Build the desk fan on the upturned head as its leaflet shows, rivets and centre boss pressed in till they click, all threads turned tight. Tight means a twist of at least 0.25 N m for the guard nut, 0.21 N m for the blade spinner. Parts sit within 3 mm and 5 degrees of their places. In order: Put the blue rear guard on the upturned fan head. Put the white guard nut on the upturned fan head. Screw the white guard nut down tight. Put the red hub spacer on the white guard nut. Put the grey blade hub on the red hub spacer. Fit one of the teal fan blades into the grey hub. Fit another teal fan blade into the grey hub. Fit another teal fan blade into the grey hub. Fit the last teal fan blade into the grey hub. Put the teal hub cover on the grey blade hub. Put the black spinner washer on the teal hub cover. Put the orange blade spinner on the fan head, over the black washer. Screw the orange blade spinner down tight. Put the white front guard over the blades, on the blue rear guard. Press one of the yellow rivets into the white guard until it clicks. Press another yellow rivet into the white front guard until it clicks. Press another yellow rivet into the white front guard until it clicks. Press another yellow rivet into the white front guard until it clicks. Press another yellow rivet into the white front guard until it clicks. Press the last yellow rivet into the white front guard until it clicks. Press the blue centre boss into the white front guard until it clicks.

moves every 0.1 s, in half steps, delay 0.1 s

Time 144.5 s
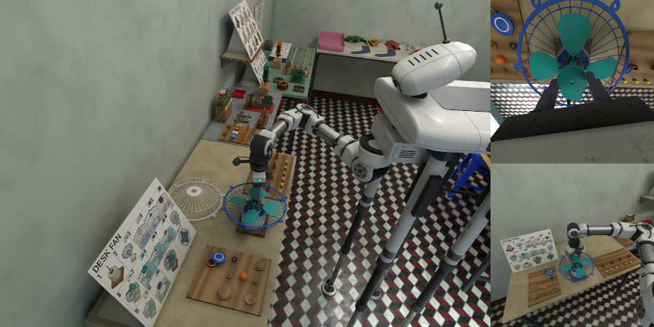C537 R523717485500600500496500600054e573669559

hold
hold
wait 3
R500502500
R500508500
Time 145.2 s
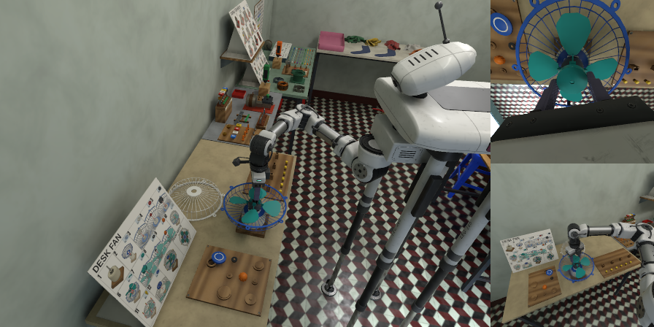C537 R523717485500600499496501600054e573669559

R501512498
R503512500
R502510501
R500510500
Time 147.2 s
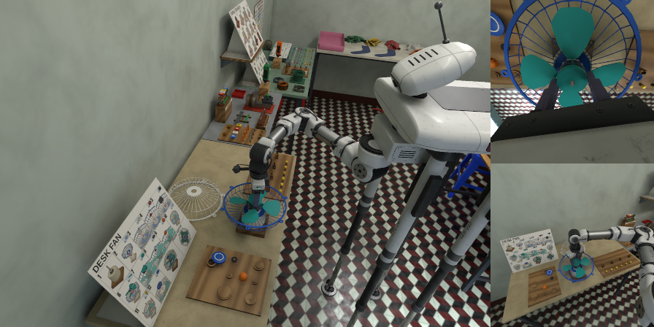C537 R523726485499600499496501600054e573674560

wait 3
R501502498
R501506498500500497500
R501508498
R501510498
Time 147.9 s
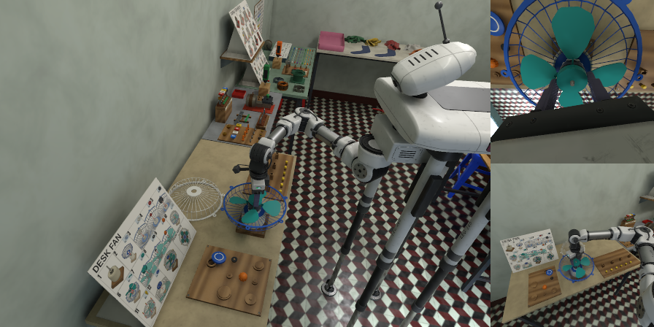C537 R523726485500600499497501600054e573674560

hold
hold
hold
R500500500500500500500
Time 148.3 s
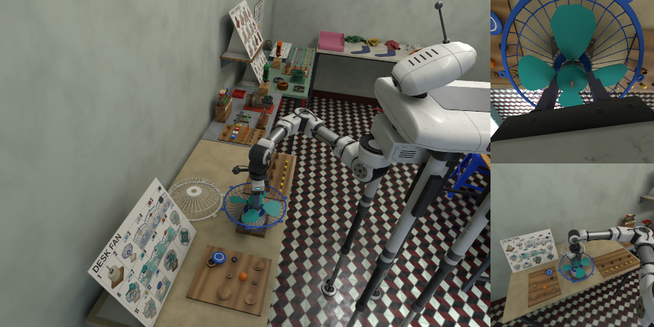C537 R523727485501600499497501600054e573674560

hold
hold
hold
R500500500500500500511
hold
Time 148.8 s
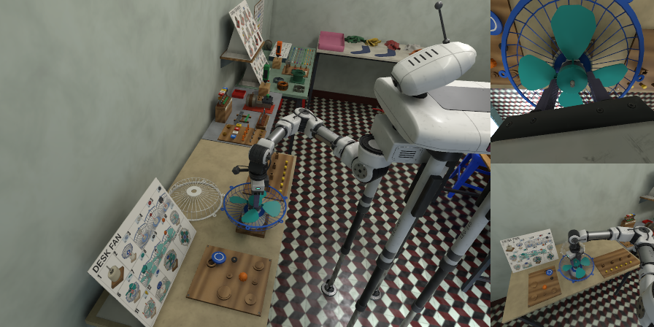C537 R523727485501600499496501600054e573674560

hold
hold
hold
hold
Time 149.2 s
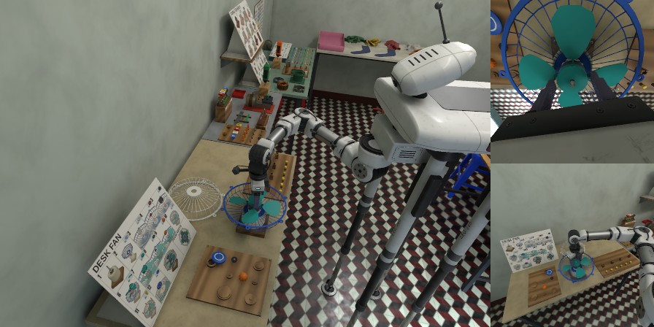C537 R523727485501600499496501600065e573674560

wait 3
R500488500
R498474496
R494456485
R487446469
R479444444
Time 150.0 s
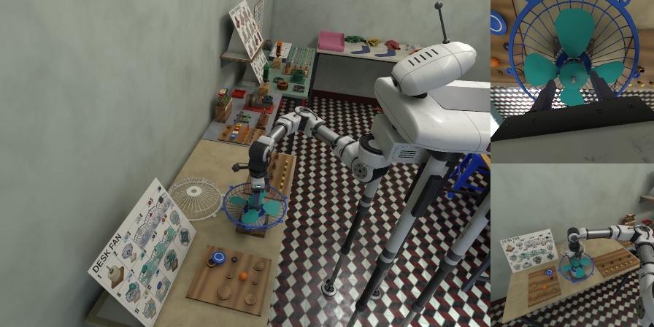C537 R522721483501600499496501600065e570670557

R470448426
R464462411
R462478404
R464500403500500503500
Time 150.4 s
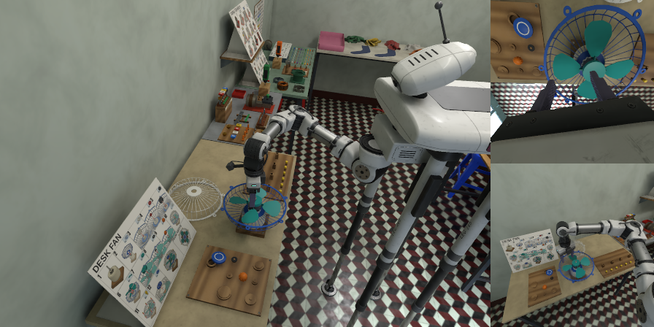C537 R517712469501600499496501600065e561665547

R462518404
R466544412
R470564423
R477582440502500501500
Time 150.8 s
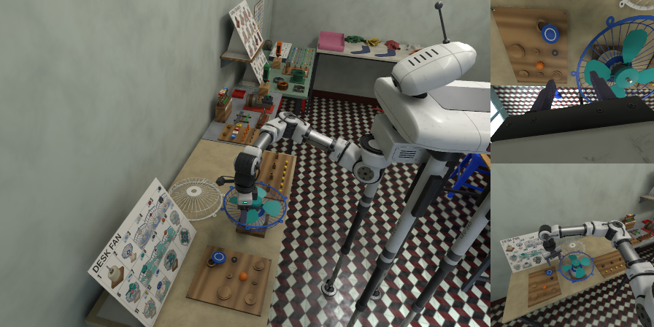C537 R508717448500600500497500600065e548667526

R483594452
R488602467
R492604478
R496596486
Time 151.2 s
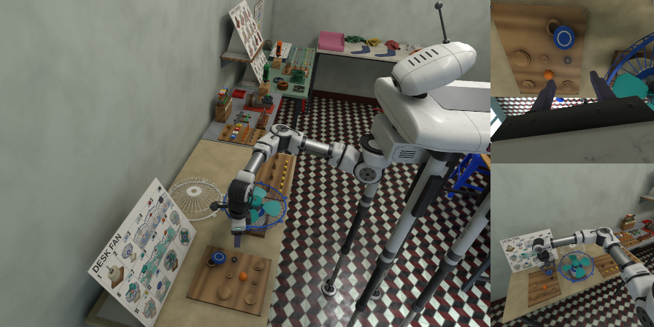C537 R505733439500600501497499600065e544674519

R498586493
R500564497
R500544500
R502524501
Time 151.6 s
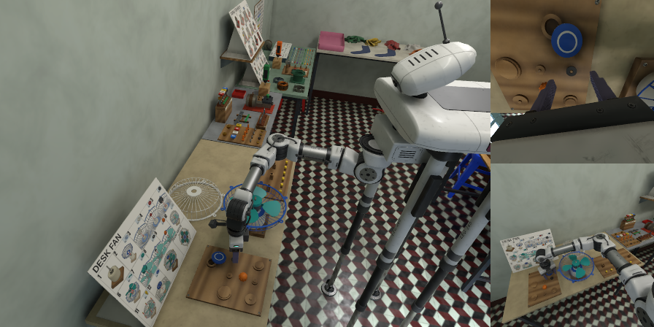C537 R504751437500600501497499600065e543683517

hold
R500500500
hold
hold
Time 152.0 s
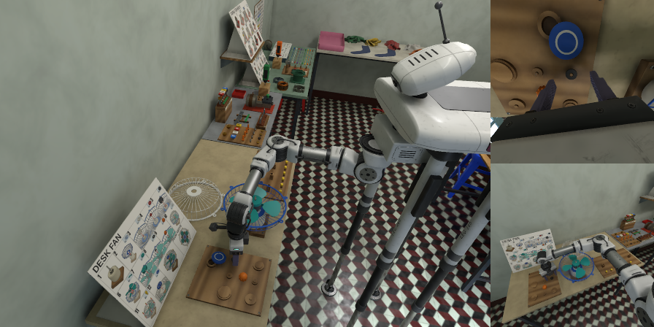C537 R504754437500600500497500600065e543684517

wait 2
R500502500500500500473
R498506499
R498510499
R500512497502500501500
R498510499
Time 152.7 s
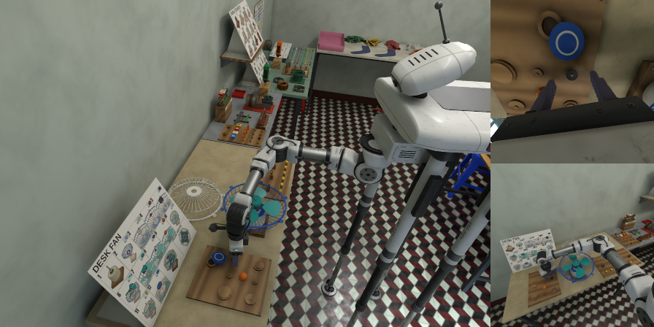C537 R504755437500600500497500600063e543685517

R498510499
R498510499
R500512500
R500508500
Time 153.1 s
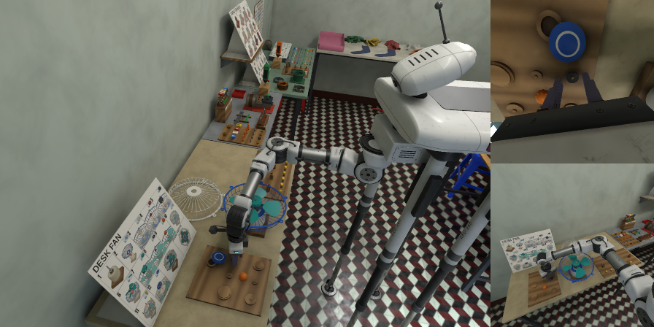C537 R504758436499600501497499600038e543686516

R500504500
hold
hold
R500500500500500500462
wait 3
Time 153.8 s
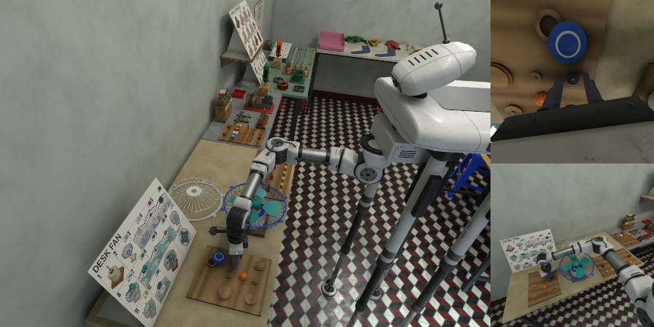C537 R504758436499600501497499600038e543686516

hold
hold
hold
hold
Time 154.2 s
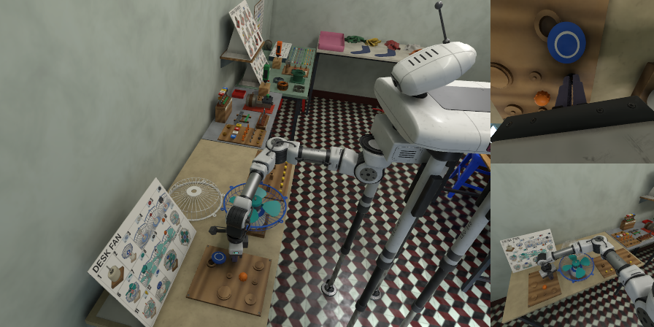C537 R504758436499600501497499600000e543686516

hold
hold
R500502500499500502538
hold
hold
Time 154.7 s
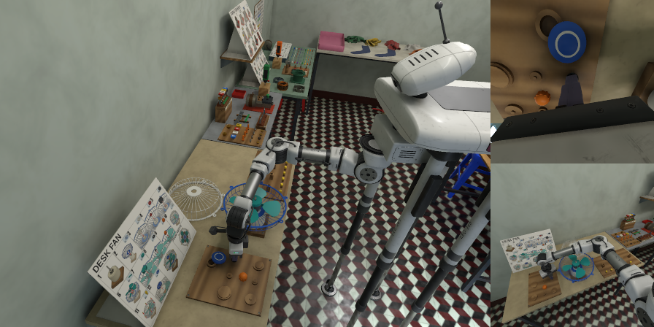C537 R504758436499600501497499600000e543686516

hold
hold
hold
hold
